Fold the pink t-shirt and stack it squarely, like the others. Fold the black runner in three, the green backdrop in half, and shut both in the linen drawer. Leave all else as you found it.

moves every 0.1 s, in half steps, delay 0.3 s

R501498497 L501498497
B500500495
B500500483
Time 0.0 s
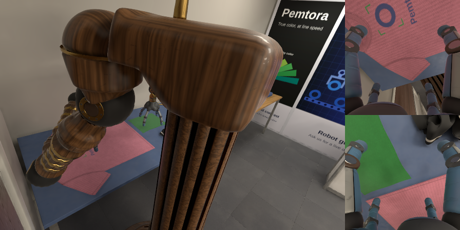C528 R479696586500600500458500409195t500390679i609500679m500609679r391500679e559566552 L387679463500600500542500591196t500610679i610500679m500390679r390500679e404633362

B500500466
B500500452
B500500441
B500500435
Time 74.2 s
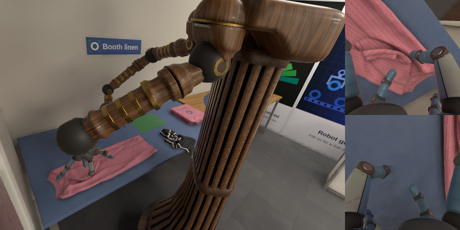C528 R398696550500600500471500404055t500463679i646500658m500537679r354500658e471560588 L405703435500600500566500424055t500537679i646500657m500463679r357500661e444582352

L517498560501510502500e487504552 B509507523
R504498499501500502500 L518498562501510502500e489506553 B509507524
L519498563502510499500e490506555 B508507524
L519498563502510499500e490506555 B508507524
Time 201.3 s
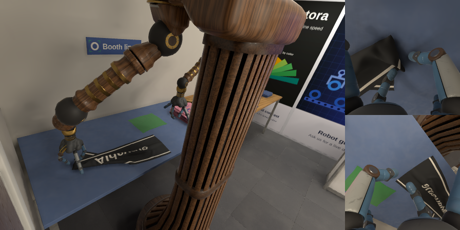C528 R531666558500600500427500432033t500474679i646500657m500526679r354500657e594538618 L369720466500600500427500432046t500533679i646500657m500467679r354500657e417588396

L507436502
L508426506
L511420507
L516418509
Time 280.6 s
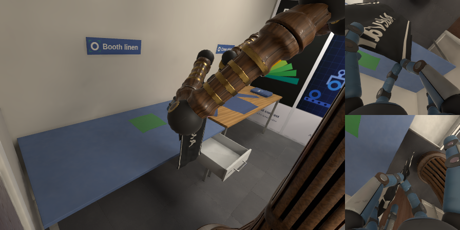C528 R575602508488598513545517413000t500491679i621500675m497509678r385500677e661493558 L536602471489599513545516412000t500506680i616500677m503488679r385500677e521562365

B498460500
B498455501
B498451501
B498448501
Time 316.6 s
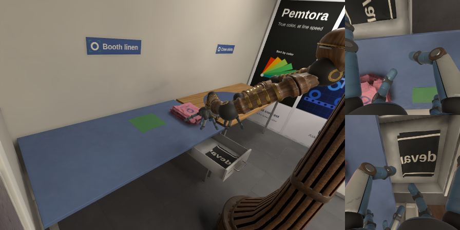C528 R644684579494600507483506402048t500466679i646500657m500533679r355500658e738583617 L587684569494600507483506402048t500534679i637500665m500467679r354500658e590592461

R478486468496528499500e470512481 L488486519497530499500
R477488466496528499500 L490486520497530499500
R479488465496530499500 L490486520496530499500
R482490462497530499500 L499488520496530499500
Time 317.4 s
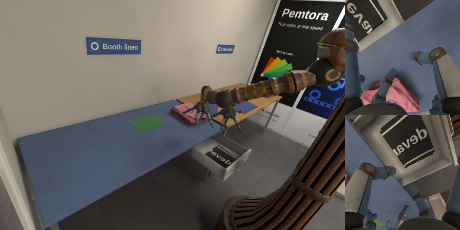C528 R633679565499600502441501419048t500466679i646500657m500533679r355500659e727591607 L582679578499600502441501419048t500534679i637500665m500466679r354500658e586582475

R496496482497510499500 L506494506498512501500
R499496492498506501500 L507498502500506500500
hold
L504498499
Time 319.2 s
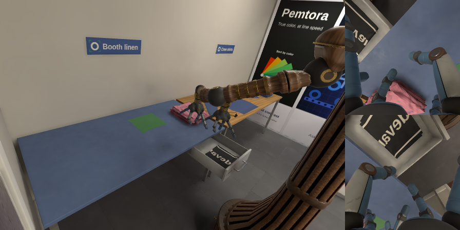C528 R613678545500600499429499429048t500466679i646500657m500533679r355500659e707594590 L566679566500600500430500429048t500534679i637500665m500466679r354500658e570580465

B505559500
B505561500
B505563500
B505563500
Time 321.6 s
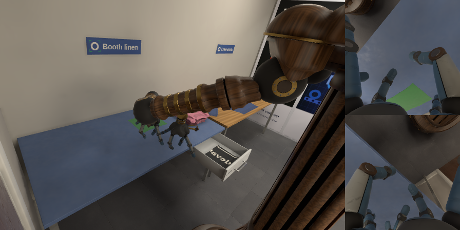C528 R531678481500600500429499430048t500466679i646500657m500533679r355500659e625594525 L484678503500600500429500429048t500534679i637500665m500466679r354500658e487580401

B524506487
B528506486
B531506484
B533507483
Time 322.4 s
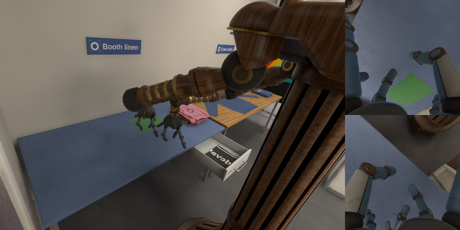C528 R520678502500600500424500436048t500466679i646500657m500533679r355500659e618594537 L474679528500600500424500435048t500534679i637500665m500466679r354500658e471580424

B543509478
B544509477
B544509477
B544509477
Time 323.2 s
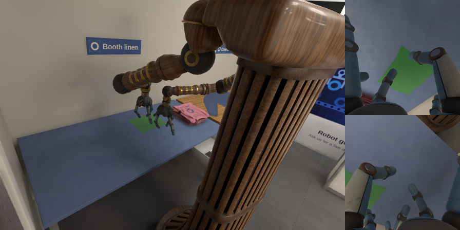C528 R505678543500600500415500447048t500466679i646500657m500533679r355500659e607594565 L463679574500600500415500447048t500534679i637500665m500466679r354500658e445580475

B539508480
B537508481
B535507482
B533506483
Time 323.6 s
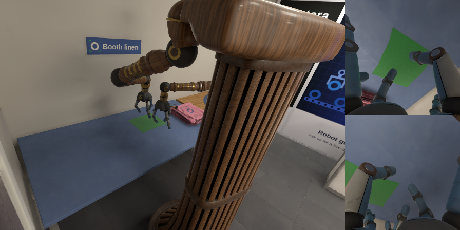C528 R501678560500600500412500452048t500466679i646500657m500533679r355500659e604594574 L461679594500600500412500452048t500534679i637500665m500466679r354500658e437580493

B530506484
B527506486
B524505488
B520505490
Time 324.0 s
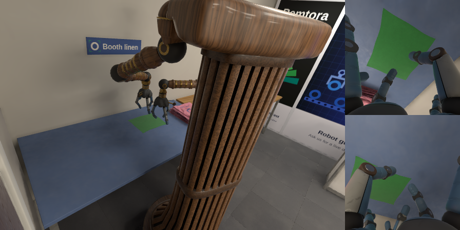C528 R498678576500600500410500457048t500466679i646500657m500533679r355500659e601594585 L460679612500600500410500456048t500534679i637500665m500466679r354500658e431580513

B516504492
B512503493
B509502495
hold
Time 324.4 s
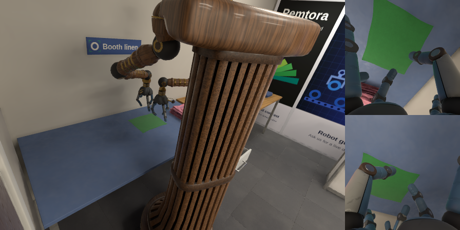C528 R496678586500600499408500460048t500466679i646500657m500533679r355500659e600594593 L459679624500600500409500460048t500534679i637500665m500466679r354500658e426580527

hold
hold
hold
hold
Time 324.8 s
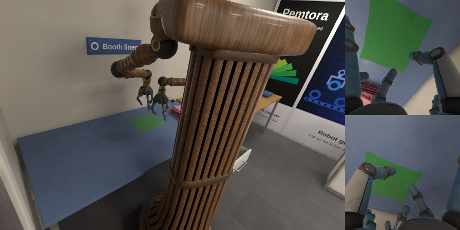C528 R496678589500600500408500461048t500466679i646500657m500533679r355500659e599594595 L459679627500600500408500461048t500534679i637500665m500466679r354500658e425580532

hold
hold
R502506499e496506501 L501504497e506506506
R503518497e498518501 L503516497e506520506
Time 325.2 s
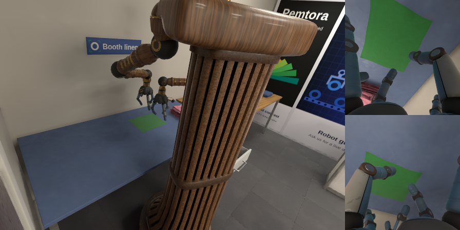C528 R496678589500600500408500461048t500466679i646500657m500533679r355500659e599594595 L460679627500600500408500461048t500534679i637500665m500466679r354500658e425580532

R503532497e497534499 L503532497e506534506
R501542497e497542499 L501544497e509542507
R502550499e495544498 L502550499e511546507
R502546499e496542499 L502544499e508544506
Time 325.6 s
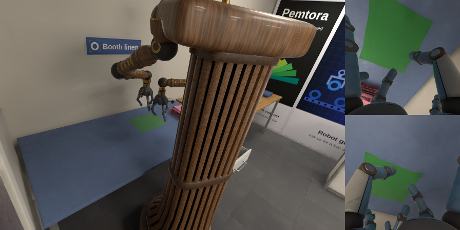C528 R496681589500600500408500461048t500466679i646500657m500533679r355500659e599595595 L460682627500600500408500461048t500534679i637500665m500466679r354500658e425582532

R502542499e497542499 L501540497e506542506
R501538497e497540499 L501536497e506540506
R501536497e498538501 L501536497e506540506
R501538497e496540501 L501536497e506540506
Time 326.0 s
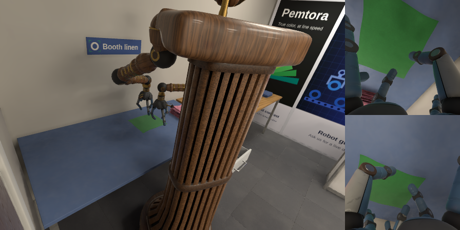C528 R496692589500600500408500461048t500466679i646500657m500533679r355500659e599605595 L460692627500600500408500461048t500534679i637500665m500466679r354500658e426591532

R502538499e498540501 L501538497e506540506
R502538499e498538501 L502536499e506540506
R502536499e498538501 L502534499e506538506
R503530497e497536503 L501528497e503536508
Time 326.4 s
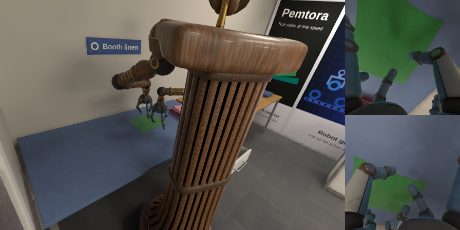C528 R496701589500600500408500461048t500466679i646500657m500533679r355500659e599614595 L460701627500600500408500461048t500534679i637500665m500466679r354500658e426600532

R503516497e498526505 L501516497e500524506
R502502499
hold
hold
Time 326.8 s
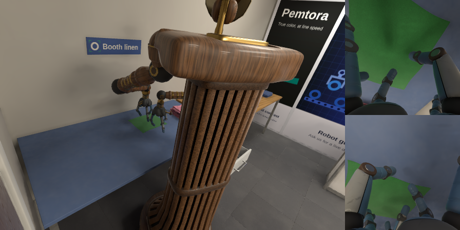C528 R496708589500600500408500461048t500466679i646500657m500533679r355500659e599622595 L459708627500600500408500461048t500534679i637500665m500466679r354500658e426609532

hold
hold
R498500505 L499500504
R494500513 L497498510
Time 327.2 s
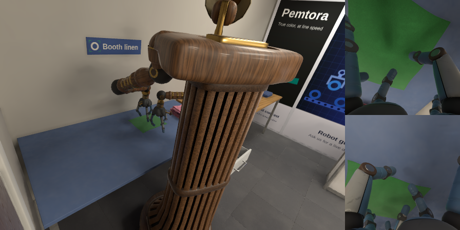C528 R496708589500600500408500461048t500466679i646500657m500533679r355500659e599623596 L460708627500600500408500461048t500534679i637500665m500466679r354500658e425610532

R490500520 L495498515
R487502524 L492500520
R485504529 L489504523
R486506531 L489504523
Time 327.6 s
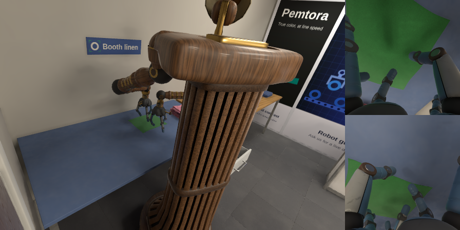C528 R495708591500600500408500461048t500466679i646500657m500533679r355500659e598623596 L459708629500600500408500461048t500534679i637500665m500466679r354500658e426609533

R485508529 L491506522
R487510524 L492508520
R490510520 L491510516
R489512517 L492512513
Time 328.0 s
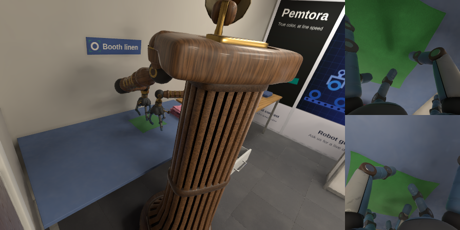C528 R491710598500600499408500461048t500466679i646500657m500533679r355500659e595622596 L456710634500600500408500461048t500534679i637500665m500466679r354500658e429609537

R490514514 L493512509
R493516511502500499500 L496514508
R494522506 L498522505
R495528504e483502493 L497528503
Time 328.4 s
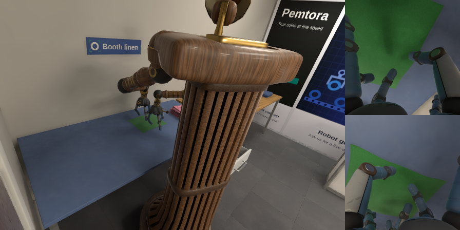C528 R488713603500600499408500461048t500466679i646500657m500533679r355500659e591621596 L454713638500600500408500461048t500534679i637500665m500466679r354500658e433609540

R499528503e487502494 L498526501
R502522499 L500520500
R501516497 L501516497
R501510497 L503510497
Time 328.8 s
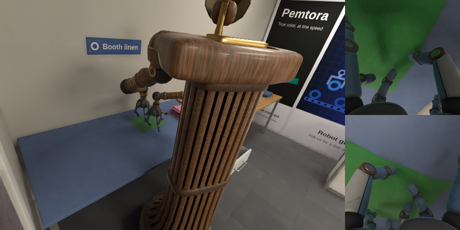C528 R487718604501600500408500461048t500466679i646500657m500533679r355500659e588622595 L453718639501600500408500461048t500534679i637500665m500466679r354500658e437610542

R502506499 L503506497
hold
R502506499m500501501 Lt500501501
hold
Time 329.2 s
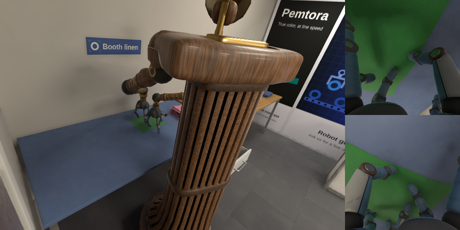C528 R487721604500600500408500461047t500466679i646500657m500533678r355500659e587623594 L453721640500600500408500461047t500533678i637500665m500467679r354500658e439611543

Rt500503500m500499501 Lt500499501i509500492m500502501
Rt500505500m500497501 Lt500496500m500504500
Rm500496501 Lm500504500
Rt500504500m500496501 Lt500496500m500504500
R504506499t500504501m500497501 Lt500497501m500504501
Rt500504501m500497501 Lt500497501
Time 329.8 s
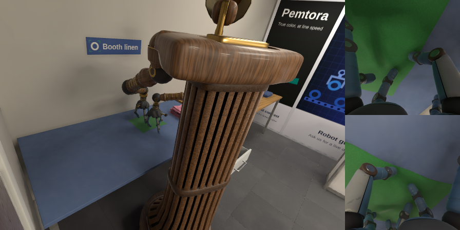C528 R486721604500600500408500461040t500470679i646500657m500530678r355500659e586623594 L453721640500600500408500461041t500530678i640500662m500470678r354500658e440611543

Rt500504501m500497501 Lt500497501m500504501
Rt500505500m500496500 Lt500496500m500504500
Rt500505500m500496500 Lt500496500m500504500
Rt500505500m500496501 Lt500496501m500504501
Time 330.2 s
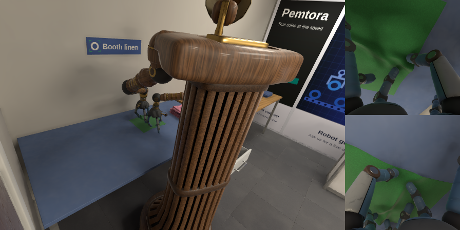C528 R487721605500600500408500461031t500475679i646500657m500526678r355500659e587623594 L453721640500600500408500461032t500526678i641500662m500474678r354500658e440611543

Rt500504501m500497501 Lt500497501m500503501
Rt500504501m500497501 Lt500497501m500504501
Rt500504501m500497501 Lt500496500m500504500
Rt500504500m500496500 Lt500496501m500504501
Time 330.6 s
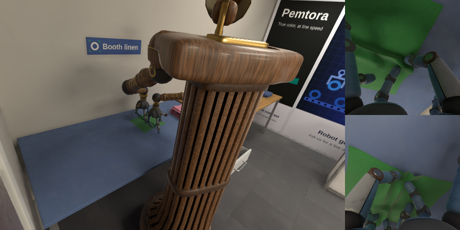C528 R487721605500600500408500461018t500482678i646500657m500520678r355500659e586623594 L453721640500600500408500461021t500520678i641500662m500480678r354500658e440612543

Rt500504500m500496500 Lt500497501m500504501
Rt500504500m500496500 Lt500497501m500504501
Rt500503501m500497501 Lt500496500m500504500
Rt500504501m500501501 Lt500496500m500505500
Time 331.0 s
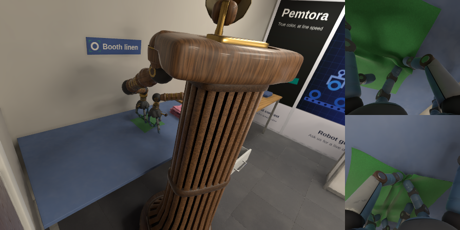C528 R486721605500600500408500461005t500490678i646500657m500514678r355500659e587623594 L453721640500600500408500461007t500513678i641500662m500486678r354500658e440611543

Rt500506497i499500501m500491496r499500499 Lt500496500m499500500
Rt500519487i495500505m500473482r502500502 Lt500489493i503500497m500517489r502500502
Rt500529478i492500506m500458467r506500505 Lt500477484i499500500m500534475r505500505
Rt500532475i492500506m500455462r509500507 Lt500469475i496500504m500546460r508500507
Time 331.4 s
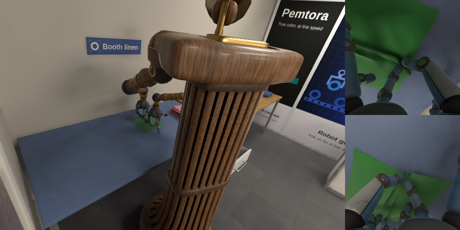C528 R486721605500600500408500461001t500493679i646500657m500513679r355500659e587623594 L453721640500600500408500461001t500510679i641500662m500490679r354500658e440611543

Ri492500506r510500507 Li494500504r508500507
Ri492500506r507500505 Li495500504m499545462r508500506
Ri492500505 Li493500505r509500506
Ri492500505r499500499 Li492500505r507500505
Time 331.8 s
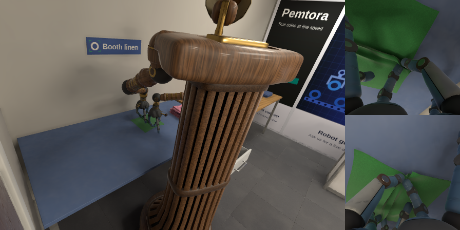C528 R486721605500600500408500461000t500493679i638500664m500512678r362500665e587623594 L453721640500600500408500461000t500509679i637500665m501490679r358500661e440611543

Ri492500505 Li495500503r508500505
Ri492500505 Li497500502r508500505
Ri491500505 Li495500502r506500503
Ri493500504r495500497 Li496500502r505500503
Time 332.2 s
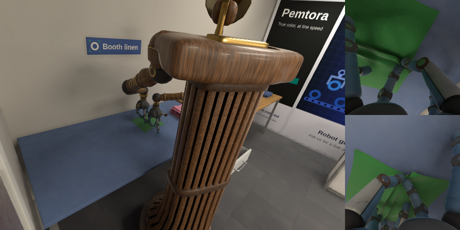C528 R486721605500600500408500461000t500493679i629500670m500512678r373500673e587623594 L453721640500600500408500461000t500509679i630500671m500491679r369500669e440611543

Ri495500502r495500497 Lr504500502
Ri496500502 Li495500502r504500502
hold
Li495500502r503500501
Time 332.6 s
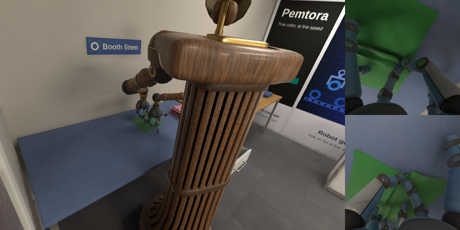C528 R486721605500600500408500461000t500493679i620500675m500512678r375500674e587623594 L453721640500600500408500461000t500509679i623500674m500491679r376500674e440611543

Ri499500500 Li496500502
Lr503500501
Lr503500501
hold
hold
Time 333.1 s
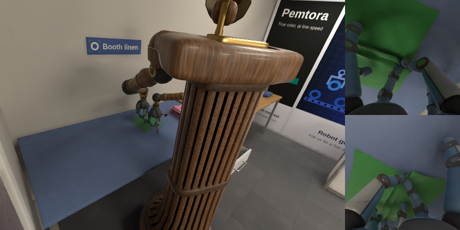C528 R486721605500600500408500461000t500493679i615500677m500512678r371500671e587623594 L453721640500600500408500461000t500509679i616500677m500491679r383500676e440611543

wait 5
R504500499 L501500496
R504492499 L501492496
R501480497 L501480497
R501468497 L503466497e491482505
R503458497 L502456495
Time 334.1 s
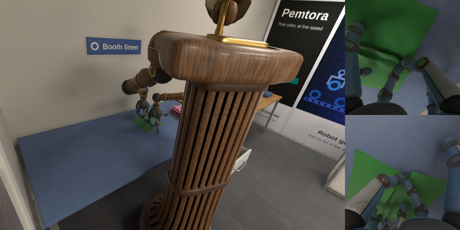C528 R487721605500600500408500461000t500493679i615500677m500512678r371500671e587623594 L453721640500600500408500461000t500509679i616500677m500491679r385500677e440611543

R503454497 L501452497
R503456497500498500500 L503454497
R504456499 L502454495
R506454498e502480516 L502454495500498500500
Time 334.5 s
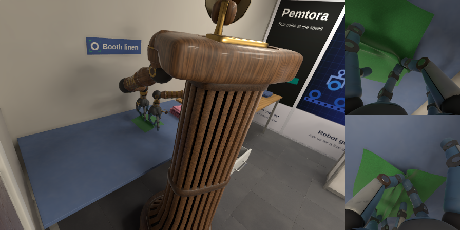C528 R487713604500600500408500461000t500493679i615500677m500512678r371500671e588621596 L453713639500600501408500461000t500510679i616500677m500491679r385500677e435609542

R505454496e502478516 L502454495
R507456495500498500500 L504454494
R505454496 L506454494497498499500
R507456495499498498500 L504454492e492478507
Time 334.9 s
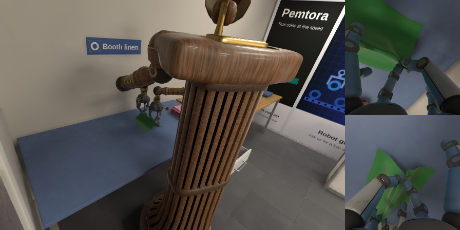C528 R487702604500600500408500460000t500493679i615500677m500512678r371500671e591617599 L453702639500600501408500460000t500510679i616500677m500491679r385500677e429605539

R509456495497496499500 L504456492500496500500e489478504
R509456495498494501500 L507456489500496500500
R511456494500496500500 L509454488500496500500
R513456493500496500500 L507456489500496500500
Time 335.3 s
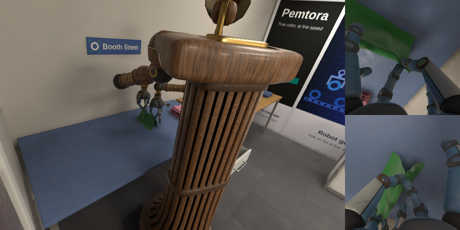C528 R488694603500600500409500459000t500493679i615500677m500511678r371500671e592614601 L454694638500600500409500459000t500510679i616500677m501491679r385500677e426602539

R514458493500496500500 L508458487498496501500
R513462493499496498500 L508462487497496499500
R511466494499496498500e500480511 L506466487497496499500
R509474495 L505474490500496500500
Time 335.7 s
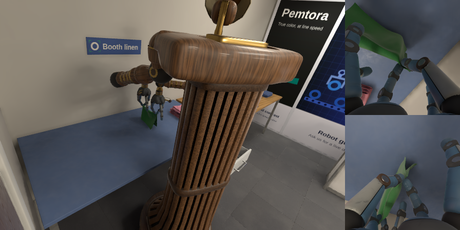C528 R490684602499600500411499455000t500493679i615500677m500511678r371500671e595611603 L455684636500600501410500455000t500510679i616500677m501491679r385500677e422598537

R509482495500498500500 L504482492
R505490496 L504490494
hold
L502498499
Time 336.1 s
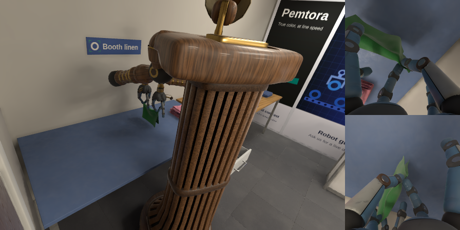C528 R492678601500600500412500453000t500493679i615500677m500511678r371500671e596608605 L456678633500600501412500453000t500510679i616500677m501491679r385500677e420596535

hold
hold
hold
hold
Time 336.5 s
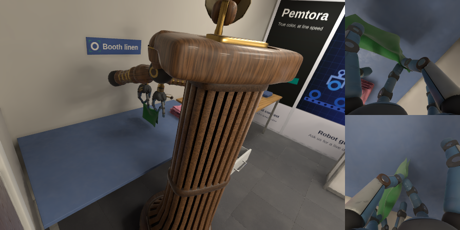C528 R492677601500600500412500453000t500493679i615500677m500511678r371500671e597607606 L456677633500600500412500453000t500510679i616500677m501491679r385500677e419596535

R504498499 L506498498
hold
hold
hold
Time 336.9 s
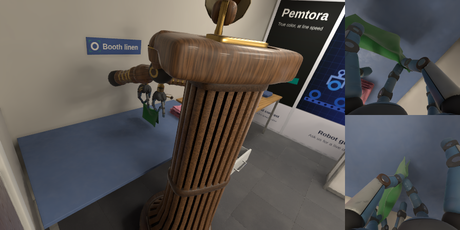C528 R492677601500600500412500453000t500493679i615500677m500511678r371500671e597607606 L456677633500600500412500453000t500510679i616500677m501491679r385500677e419596535

hold
hold
hold
hold
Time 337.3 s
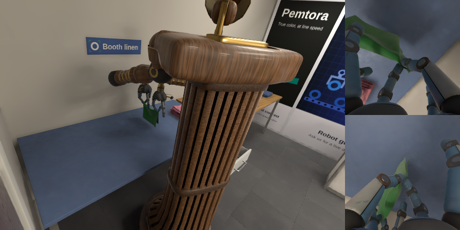C528 R493677601500600500412500453000t500493679i615500677m500511678r371500671e597607606 L456677633500600500412500453000t500510679i616500677m501491679r385500677e419596535

hold
hold
hold
hold
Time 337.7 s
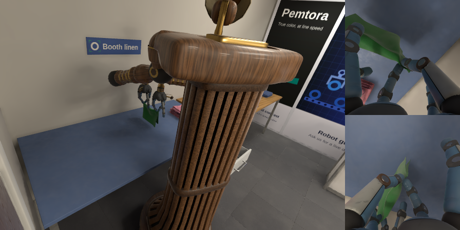C528 R493677601500600500412500453000t500493679i615500677m500511678r371500671e597607606 L456677633500600500412500453000t500510679i616500677m501491679r385500677e419596535

hold
hold
hold
hold
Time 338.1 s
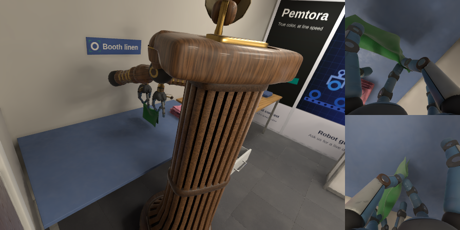C528 R493677601500600500412500453000t500493679i615500677m500511678r371500671e597607606 L456677633500600500412500453000t500510679i616500677m501491679r385500677e419596535

hold
hold
hold
hold
